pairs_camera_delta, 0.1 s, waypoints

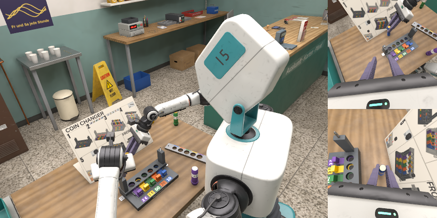R -186 244 1147, -47 86 20, -47 -44 77, 23. L -175 246 832, -13 45 89, 94 -22 25, 44. Base. Camera 878, -6 -85 -53

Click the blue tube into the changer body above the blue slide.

R: position x=+1 y=-13 z=-8 rotation rx=+0.1 ry=+0.4 rz=+0.4 grip=-23 | base forward=+0 left=+0 turn_left=+0.0
